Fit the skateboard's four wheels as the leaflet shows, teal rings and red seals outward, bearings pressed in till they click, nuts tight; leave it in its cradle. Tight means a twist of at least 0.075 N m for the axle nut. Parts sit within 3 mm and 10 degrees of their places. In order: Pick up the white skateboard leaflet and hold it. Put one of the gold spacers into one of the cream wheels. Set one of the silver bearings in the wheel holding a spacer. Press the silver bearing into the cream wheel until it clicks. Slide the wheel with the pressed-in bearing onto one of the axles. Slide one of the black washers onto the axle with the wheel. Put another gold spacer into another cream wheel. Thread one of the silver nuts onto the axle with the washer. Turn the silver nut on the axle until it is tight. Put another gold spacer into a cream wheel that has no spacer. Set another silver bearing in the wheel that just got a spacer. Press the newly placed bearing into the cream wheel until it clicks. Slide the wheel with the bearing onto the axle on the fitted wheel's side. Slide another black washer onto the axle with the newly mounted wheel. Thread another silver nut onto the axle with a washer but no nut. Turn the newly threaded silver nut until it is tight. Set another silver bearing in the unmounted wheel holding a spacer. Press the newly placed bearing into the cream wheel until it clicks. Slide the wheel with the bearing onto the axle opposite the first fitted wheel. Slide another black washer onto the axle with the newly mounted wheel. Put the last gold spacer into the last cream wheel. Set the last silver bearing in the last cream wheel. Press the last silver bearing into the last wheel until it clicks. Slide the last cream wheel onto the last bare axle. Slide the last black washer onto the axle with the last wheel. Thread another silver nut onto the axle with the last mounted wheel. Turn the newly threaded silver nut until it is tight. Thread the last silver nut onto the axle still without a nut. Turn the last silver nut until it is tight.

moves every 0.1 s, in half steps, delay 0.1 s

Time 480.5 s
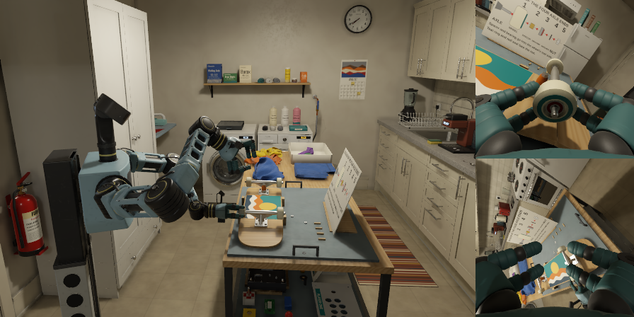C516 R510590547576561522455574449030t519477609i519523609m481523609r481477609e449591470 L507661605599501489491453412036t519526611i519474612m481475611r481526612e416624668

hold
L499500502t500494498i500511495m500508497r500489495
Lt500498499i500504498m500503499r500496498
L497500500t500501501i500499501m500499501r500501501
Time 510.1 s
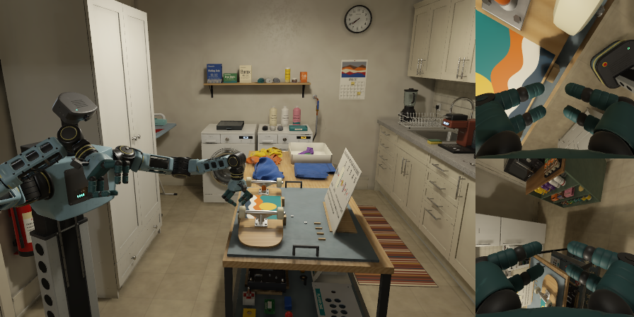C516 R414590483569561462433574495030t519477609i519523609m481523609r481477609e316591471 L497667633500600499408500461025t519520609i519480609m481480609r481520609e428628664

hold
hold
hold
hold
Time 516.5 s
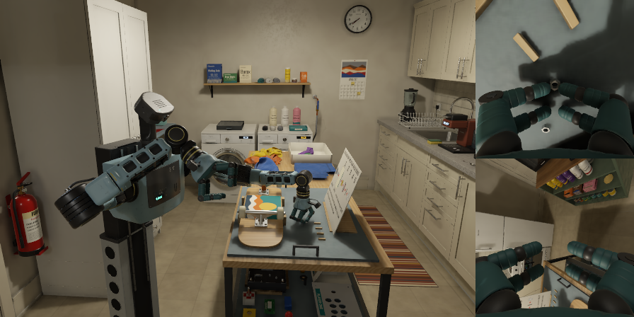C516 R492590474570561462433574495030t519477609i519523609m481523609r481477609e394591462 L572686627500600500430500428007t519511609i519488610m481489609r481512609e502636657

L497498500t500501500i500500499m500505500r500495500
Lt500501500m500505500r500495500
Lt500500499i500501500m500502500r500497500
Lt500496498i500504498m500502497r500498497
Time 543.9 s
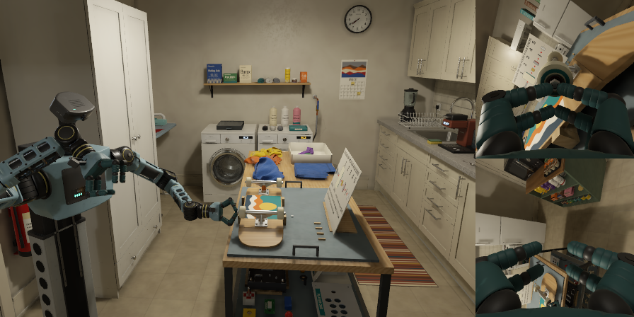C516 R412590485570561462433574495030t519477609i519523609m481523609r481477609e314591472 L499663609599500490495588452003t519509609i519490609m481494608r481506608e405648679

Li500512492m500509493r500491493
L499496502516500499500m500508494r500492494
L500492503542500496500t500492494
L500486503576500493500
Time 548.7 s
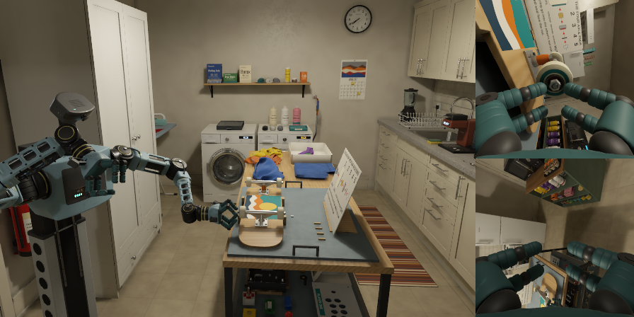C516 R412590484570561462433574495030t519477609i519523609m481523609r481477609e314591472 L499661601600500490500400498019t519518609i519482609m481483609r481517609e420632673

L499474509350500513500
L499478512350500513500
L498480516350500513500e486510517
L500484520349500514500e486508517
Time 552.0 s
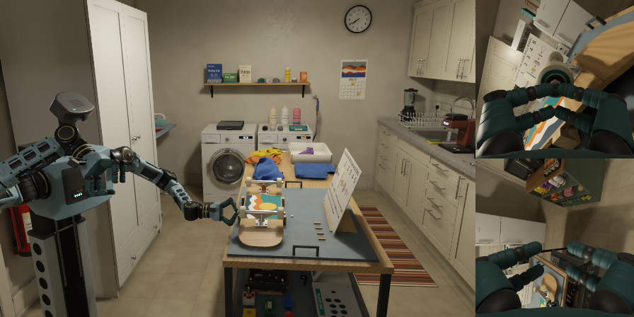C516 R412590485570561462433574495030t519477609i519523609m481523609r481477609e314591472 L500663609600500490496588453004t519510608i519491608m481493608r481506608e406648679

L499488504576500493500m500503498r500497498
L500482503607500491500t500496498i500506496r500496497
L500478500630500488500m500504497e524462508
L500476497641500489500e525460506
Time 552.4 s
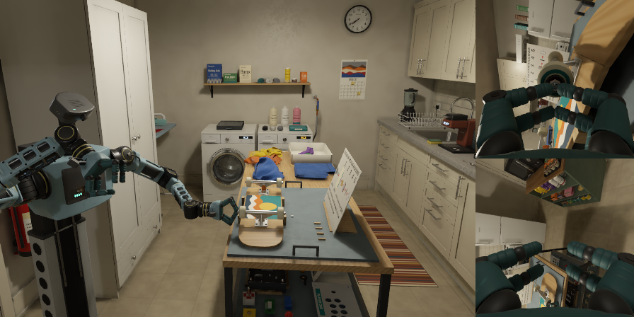C516 R412590485570561462433574495030t519477609i519523609m481523609r481477609e314591472 L500661610600500490499600493004t519510608i519490608m481494608r481506608e407646680

L500476493645500486500t500495497i500508495m500505496r500495496e526462502
L498478489647500488500
L499482484648500486500i500509494m500506496r500494496
L498484482648500486500
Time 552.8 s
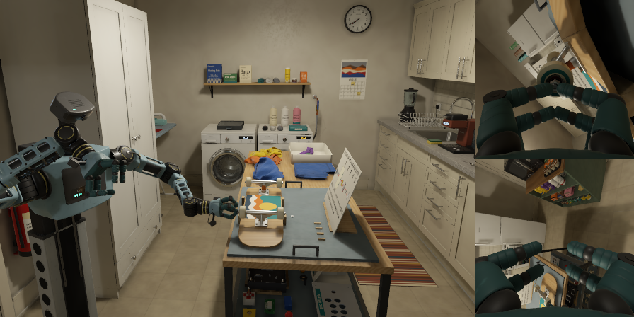C516 R412590484570561462433574495030t519477609i519523609m481523609r481477609e314591472 L500657608600500490507565575003t519510608i519491609m481494607r481506607e412638680

L498490479645500486500t500494496i500510493m500507495r500493495
L498494479645500486500
L499498477645500486500t500493495i500511492m500508494r500492494e524484480
L498504479645500486500e522486479
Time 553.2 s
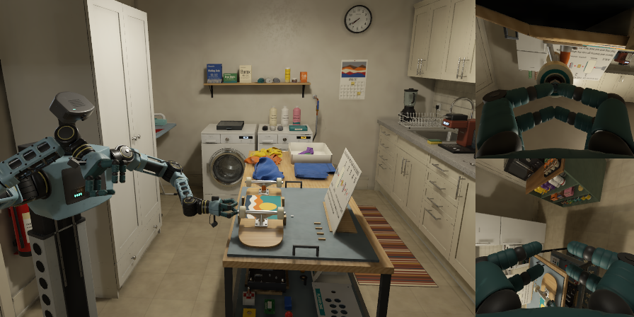C516 R412590484570561462433574495030t519477609i519523609m481523609r481477609e314591472 L500656605600500490510488599003t519510608i519491609m481494607r481505607e415636678

L498508479645502486500e522484479
L498512482645502486500e520486480
L499516484647500488500e518486481
L500518490648500486500e517488480
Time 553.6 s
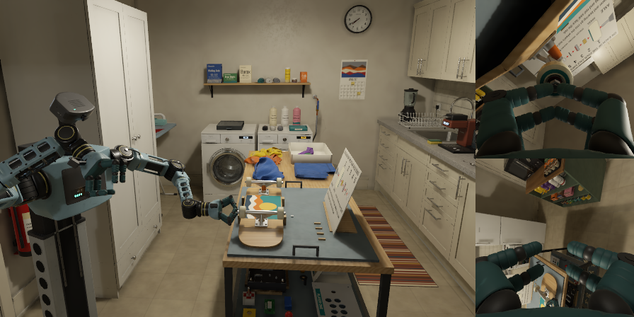C516 R412590485570561462433574495030t519477609i519523609m481523609r481477609e314591472 L499658601600500490506419558003t519510608i519491609m481494607r481505607e418634675

L499520494647500485500e514488483
L500522497645502486500e513486485
L500520503645500486500
L501520508647500488500
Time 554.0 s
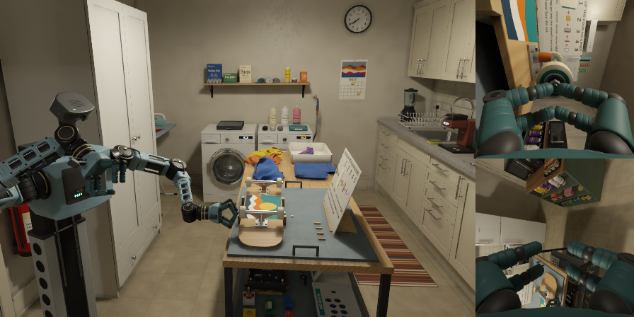C516 R412590485570561462433574495030t519477609i519523609m481523609r481477609e314591472 L499662601600500490498402479003t519510608i519491609m481494607r481505607e421631672

L501518513647500488500
L501516516647500488500
L502512518645500486500
L502508521645500486500e510474500
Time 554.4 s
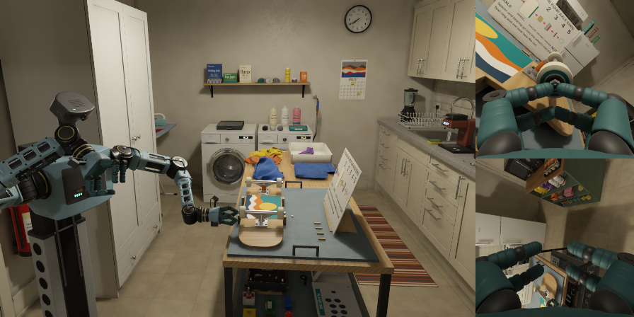C516 R412590485570561462433574495030t519477609i519523609m481523609r481477609e314591472 L499665603600500490491450414003t519510608i519490609m481494607r481505607e422629672

L502504518621500489500
L501502513578500495500
hold
hold
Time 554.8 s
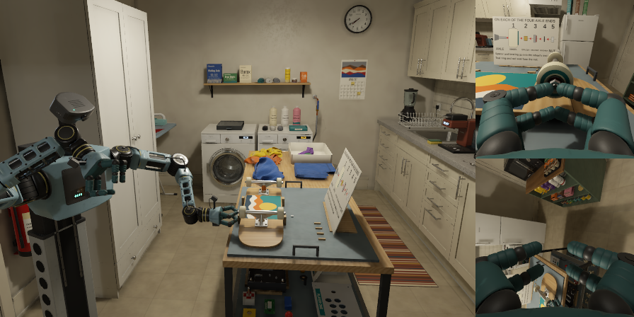C516 R412590485570561462433574495030t519477609i519523609m481523609r481477609e314591472 L500666605600500490490500400003t519510608i519491609m481494607r481505607e423626672

hold
hold
hold
hold
Lt500495497i500508494m500505496r500495496
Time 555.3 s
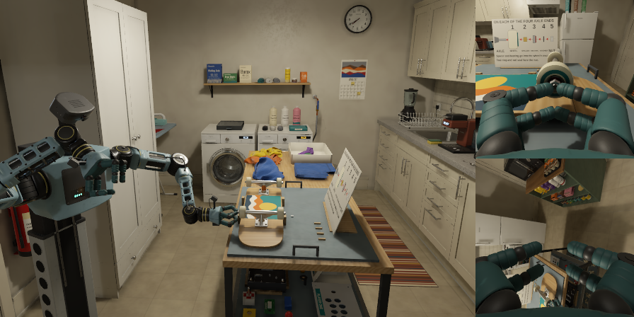C516 R412590485570561462433574495030t519477609i519523609m481523609r481477609e314591472 L500666605600500490490502401003t519510608i519491609m481494607r481505607e423626672

L500500500496500499500t500499499i500503498m500502499r500498499
L500500497487500501500t500501500i500499500m500499500r500501500
L499498494470500503500t500504500i500496500m500497500r500503500
L498496489434500506500t500506500i500494500m500493500r500507500
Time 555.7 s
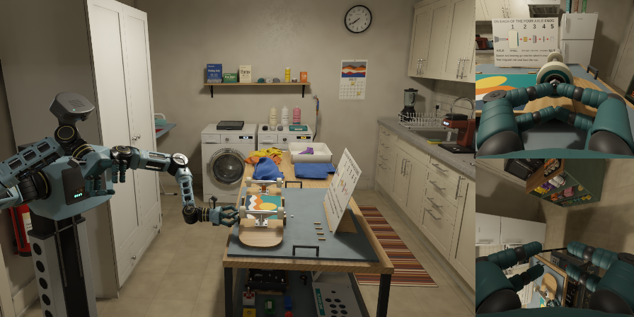C516 R412590485570561462433574495030t519477609i519523609m481523609r481477609e314591472 L500666605600500490490498401004t519510608i519490608m481493608r481507608e423626672

L499494484400500509500t500507500i500491500m500491500r500509500
L497490483371500511500i500493501m500492501r500509501
L496486482361500511500i500497500
L495482486357500513500t500500501m500497501e494518498
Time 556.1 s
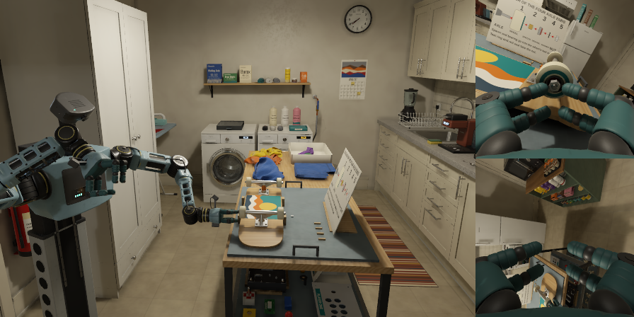C516 R412590485570561462433574495030t519477609i519523609m481523609r481477609e314591472 L500665603599500490491455411018t519517608i519483609m481486608r481514608e422628672

L497480488357500513500t500500501e493516500
L497478493357500513500e493512503
L498476496357500513500
L499476502357500513500
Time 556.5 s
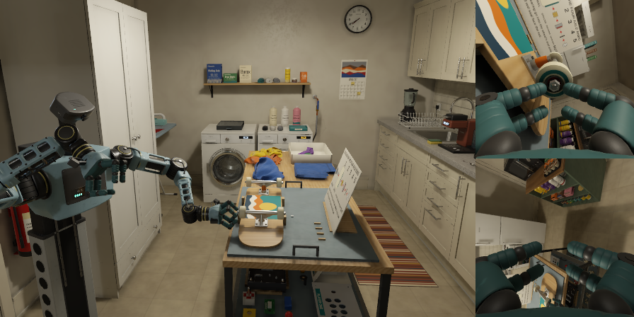C516 R412590485570561462433574495030t519477609i519523609m481523609r481477609e314591472 L500662601599500490497404472019t519517609i519482609m481483609r481517609e421631672

L498476506356500512500
L499478512356500512500
L499480514356500512500
L500484517357500513500
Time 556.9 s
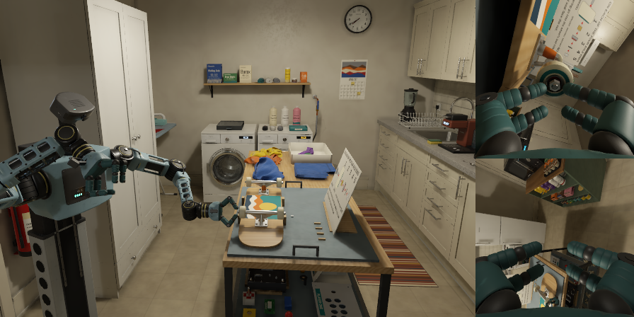C516 R412590485570561463433574495030t519477609i519523609m481523609r481477609e314591472 L500658601599500490506419559019t519518609i519482609m481483609r481517609e418634675

L500488520357500513500e486508517
L501492523357500513500
L500494524357500513500
L498500523357500513500
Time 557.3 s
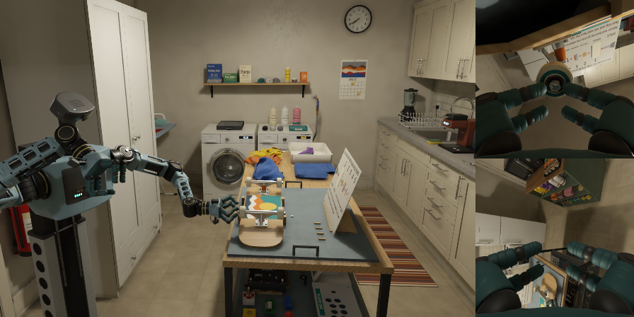C516 R412590485570561463433574495030t519477609i519523609m481523609r481477609e314591472 L500656605600500490510487599019t519518609i519482609m481483609r481517609e415636678

L499504522356500512500
L500510520356500512500e481520509
L500512517363500512500e484518506
L499510512403500509500
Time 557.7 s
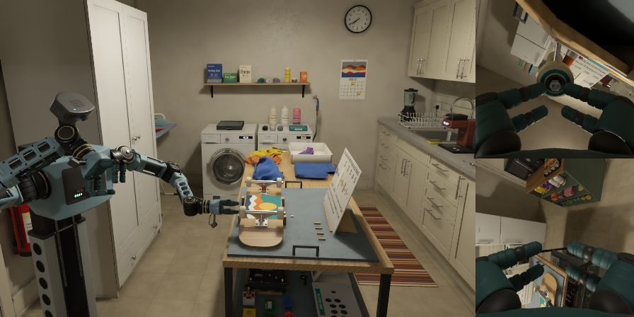C516 R412590485570561463433574495030t519477609i519523609m481523609r481477609e314591472 L500657608600500490508564577019t519518609i519482609m481483609r481517609e412639680

L497506508445500505500
hold
L499498502
hold
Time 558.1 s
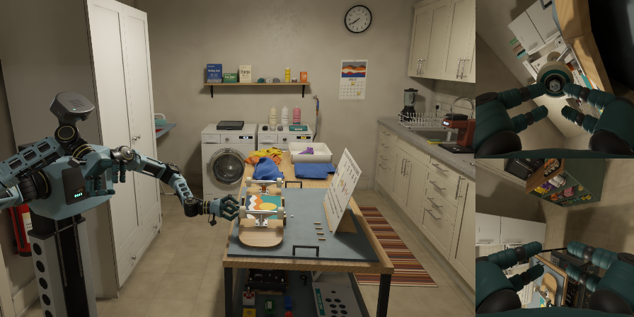C516 R412590485570561462433574495030t519477609i519523609m481523609r481477609e314591472 L500659609599500490505586551019t519518609i519482609m481483609r481517609e411640681

hold
hold
Lt500495500i500505501m500505501r500496501
hold
Lt500495500i500505500m500505500r500495500
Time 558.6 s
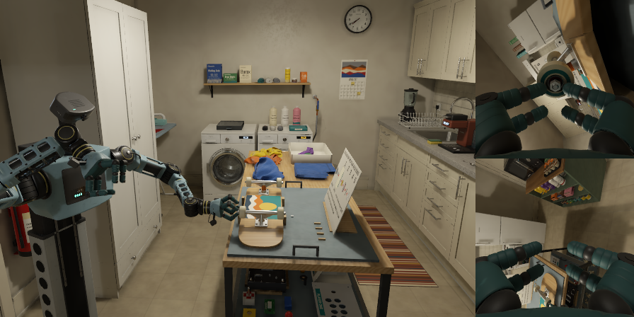C516 R412590485570561462433574495030t519477609i519523609m481523609r481477609e314591472 L501658609600500490505586551018t519517609i519483609m481484609r481517609e411640680

Lt500495500i500505500m500505500r500495500
Lt500495500i500505500m500505500r500495500
Lt500500499i500505500m500505500r500495500
Li500500499m500505500r500495500
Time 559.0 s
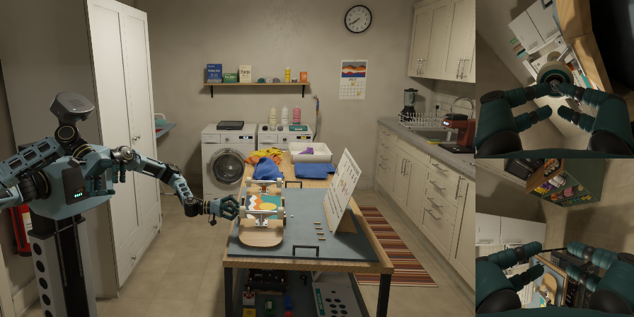C516 R412590485570561462433574495030t519477609i519523609m481523609r481477609e314591472 L500659609599500490505586551006t519510610i519489610m481490609r481510609e411640681

Lm500505500r500495500
Lt500498499i500503498m500502498r500498498
L499500502t500496499i500505498m500503497r500497497
L497498500504500501500i500505498
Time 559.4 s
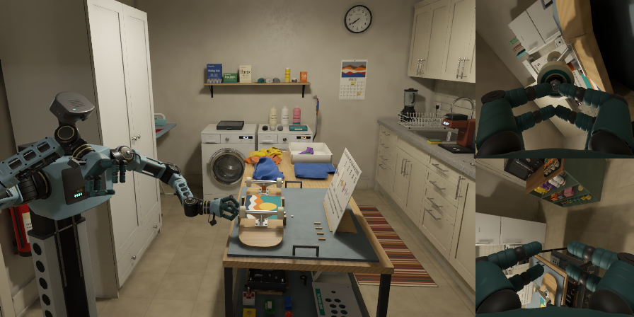C516 R412590484570561462433574495030t519477609i519523609m481523609r481477609e314591472 L500658609599500490505586551006t519512608i519490608m481494610r481507610e411640680

L498496499528500498500
L499492494558500495500t500497498i500505497m500503497
L500488490593500491500t500496498i500506497m500504497r500496498
L499488484621500489500i500507496r500496497
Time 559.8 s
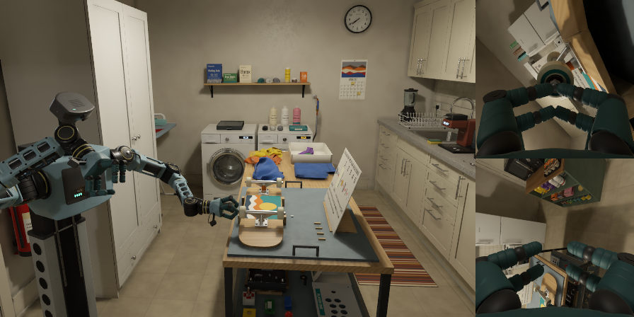C516 R412590485570561462433574495030t519477609i519523609m481523609r481477609e314591472 L500658609599500490506575566004t519510609i519491609m481494608r481507608e412639680

L498490482638500486500t500495497m500505496r500495496
L498492479645500486500i500508495m500506496r500495496
L499498477645500486500e524482480
L499502477647500488500t500494496i500509494m500507495r500494496
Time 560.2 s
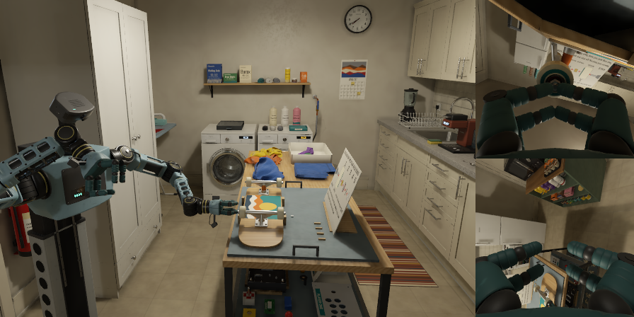C516 R412590484570561462433574495030t519477609i519523609m481523609r481477609e314591472 L500656605600500490510508599003t519510609i519491609m481495608r481506608e415636678

L498506479648500486500
L498510482648500486500t500493495i500511492m500507494r500493494
L499514484647500485500
L499518487645502486500m500508494r500492494
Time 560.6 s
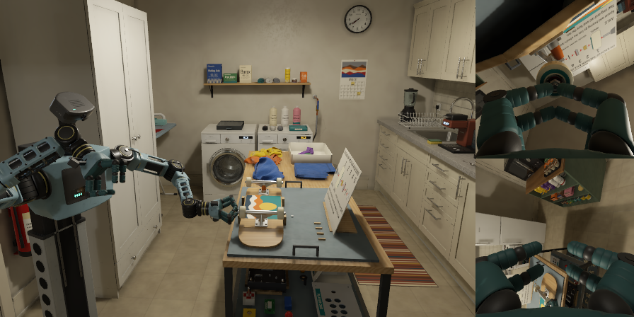C516 R412590484570561462433574495030t519477609i519523609m481523609r481477609e314591472 L499658602600500490507431572003t519510609i519491609m481495608r481506607e418634675

L500520493645502486500t500492494i500512491m500509493r500491493e517484483
L500522497647500488500e517482483
L502522501648500486500i500513490m500510492r500490493e516482484
L501520506648500486500e513482489
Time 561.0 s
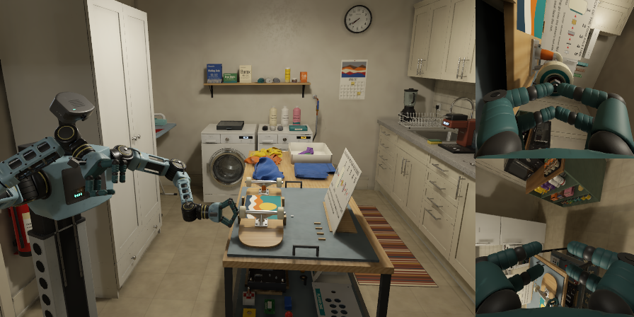C516 R412590485570561462433574495030t519477609i519523609m481523609r481477609e314591472 L499661600600500490501400509003t519510609i519491609m481495607r481506607e420633673

L502518511647500488500e510484493
L502516514644500488500e511480495
L501512516634500488500e508480499
L503508517619500489500e507480500
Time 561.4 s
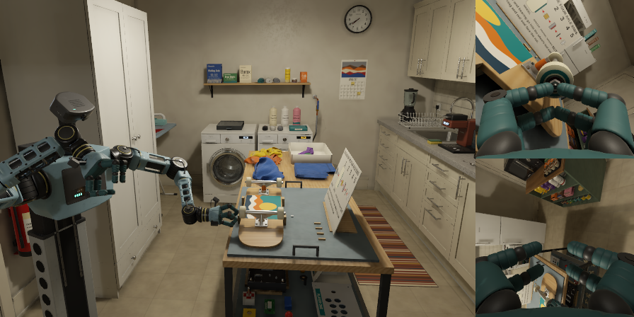C516 R412590485570561462433574495030t519477609i519523609m481523609r481477609e314591472 L500664602600500490493434425003t519510609i519491609m481495607r481506607e422629672

L501504516600500491500
L501502513583500494500
L500500510565500495500
L501500508550500496500
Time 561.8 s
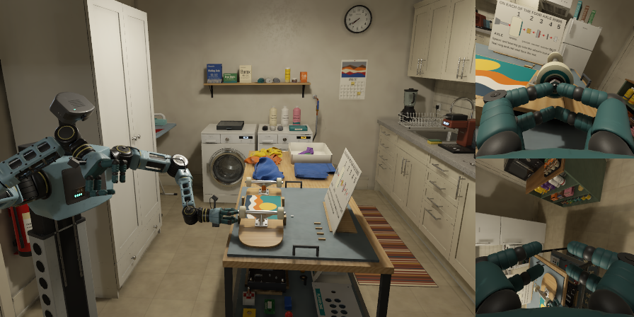C516 R412590485570561462433574495030t519477609i519523609m481523609r481477609e314591472 L500665604600500490490480403004t519510609i519491609m481495607r481506607e422627672

hold
L502500501516500499500t500491493i500514489r500490492
hold
hold
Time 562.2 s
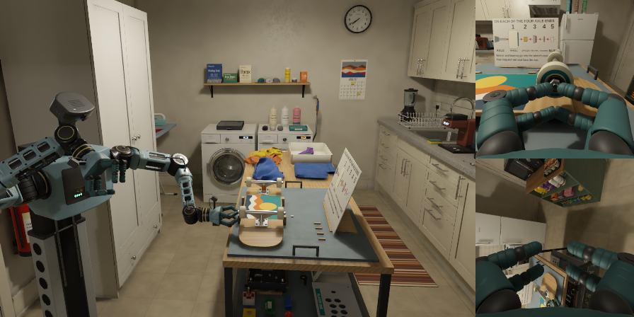C516 R412590485570561462433574495030t519477609i519523609m481523609r481477609e314591472 L500666605600500490490501400005t519511609i519490609m481495607r481506607e423626672

hold
L500500500500500500500
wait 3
Lt500492494i500513490m500509493r500491493
Lt500496497i500506496m500504497r500496497
Lt500501500i500499500m500499500r500501500
Lt500503500i500497500m500496500r500504500
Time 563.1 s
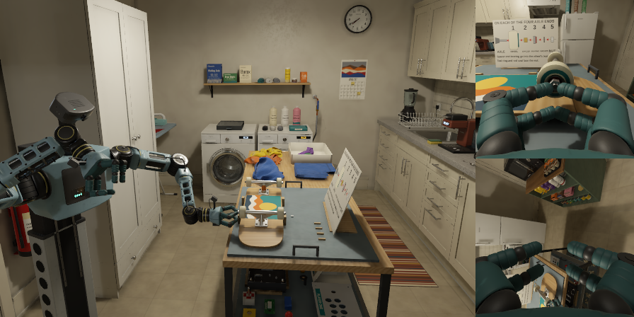C516 R412590485570561462433574495030t519477609i519523609m481523609r481477609e314591472 L500666605600500491491503400005t519511609i519490609m481495608r481506608e423626672

Lt500505500i500495500m500494500r500506500
Lt500512500i500488500m500487500r500513500
L497498500t500507500m500488501r500511501
Li500494500r500509501
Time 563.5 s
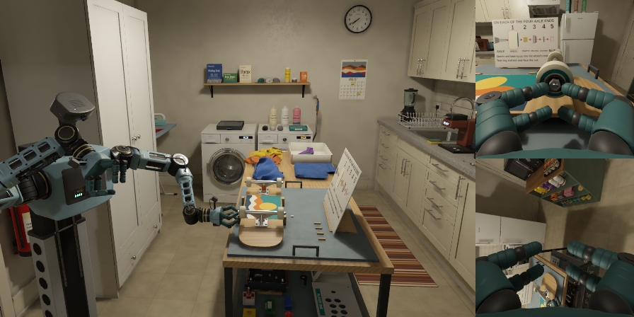C516 R412590485570561462433574495030t519477609i519523609m481523609r481477609e314591472 L500666605600500490490503400023t519520609i519481609m481484608r481516608e423626672

L494498501
L482498504497500500500r500501501
L465498507496498502500
L454492526485486504500
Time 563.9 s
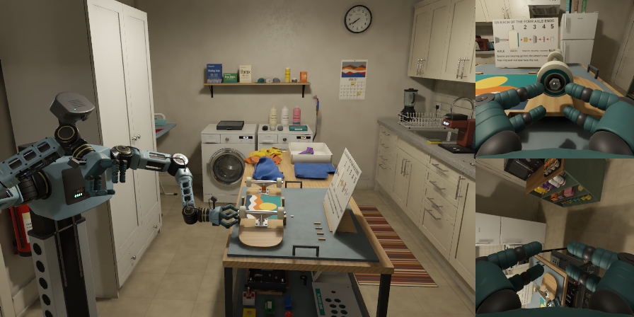C516 R412590485570561462433574495030t519477609i519523609m481523609r481477609e314591472 L498666606600500490490502400025t519520609i519479609m481480609r481520609e422626673

L454488550468468507500
L465482573451450509500
L476480591440438511500
L485478600433430514500
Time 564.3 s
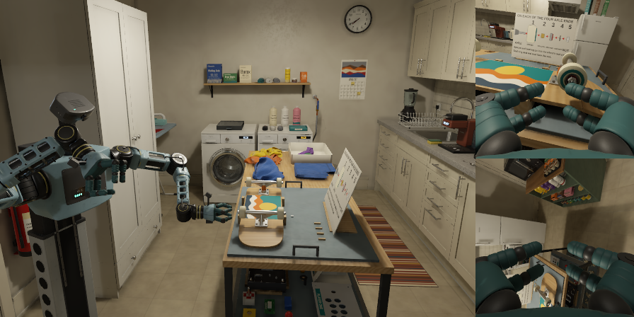C516 R412590485570561462433574495030t519477609i519523609m481523609r481477609e314591472 L492664616599506512512480403025t519520609i519480609m481480609r481520609e420626676

L487476604431428514500
L488476605429426516500
L488474605429426516500
L488478595429426516500
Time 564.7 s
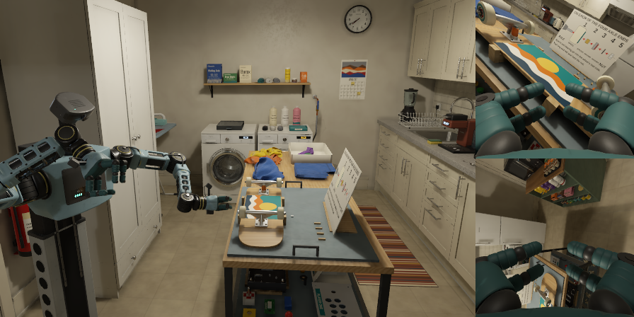C516 R412590485570561463433574495030t519477609i519523609m481523609r481477609e314591472 L490660634587525543550449430025t519520609i519480609m481480609r481520609e419624679

L489482581431426514500
L490490565431426517500
L491494550431426517500
L492496541429426516500
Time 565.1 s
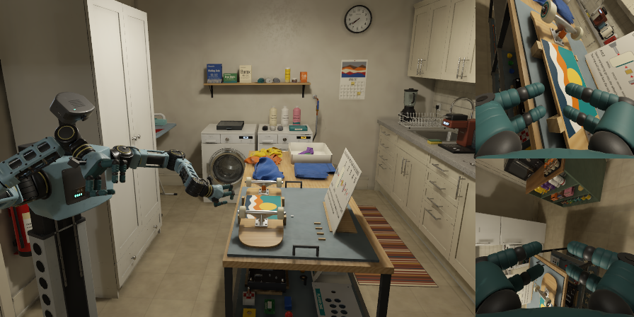C516 R412590485570561462433574495030t519477609i519523609m481523609r481477609e314591472 L489659645565549558572437472025t519520609i519480609m481480609r481520609e418622681

L490496537429426516500
L491498540429428516500e502482504
L490498542429428516500
L489498549431430514500
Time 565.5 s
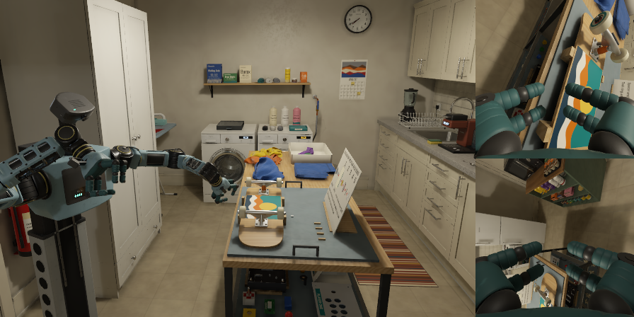C516 R412590485570561462433574495030t519477609i519523609m481523609r481477609e314591472 L487660652532580551577446535025t519520609i519480609m481480609r481520609e419620682

L488500551432430515500
L488504543433432514500
L488508526435434515500
L494518478445446512500
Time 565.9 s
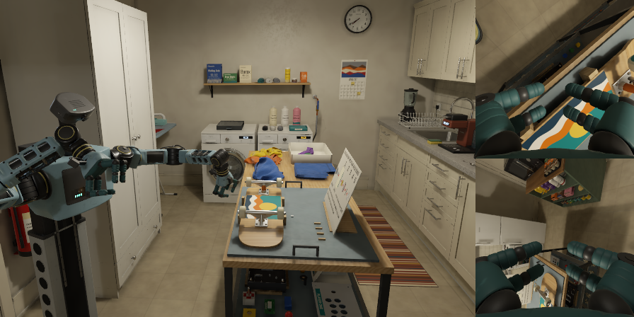C516 R412590485570561462433574495030t519477609i519523609m481523609r481477609e314591472 L485661658509596525558474578025t519520609i519480609m481480609r481520609e416617686

L499526426457458508500
L504532389471470506500
L505532380478478504500
L502526398483484503500
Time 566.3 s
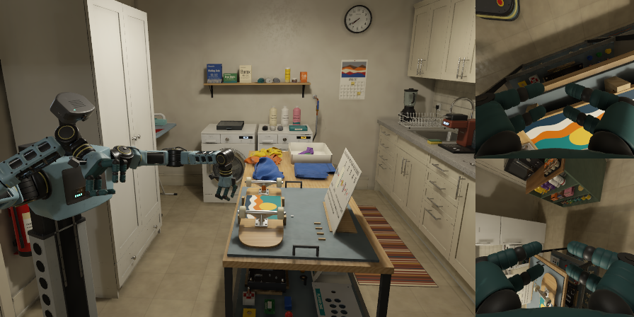C516 R412590485570561462433574495030t519477609i519523609m481523609r481477609e314591472 L485666644501600506540494591025t519520609i519480609m481480609r481520609e419621680

L501518424487488501500
L497510456492492501500
L498504479
hold
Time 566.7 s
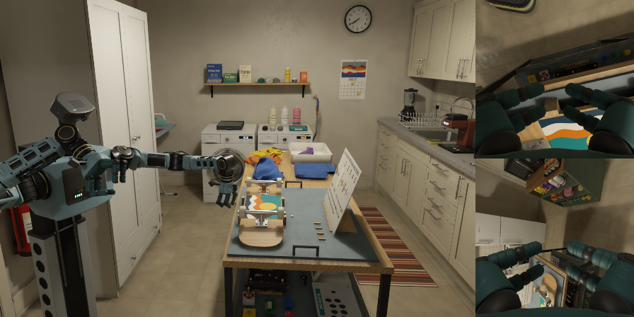C516 R412590485570561462433574495030t519477609i519523609m481523609r481477609e314591472 L485669634500600500535500594025t519520609i519480609m481480609r481520609e421623676

hold
hold
hold
B501501500
B507504500
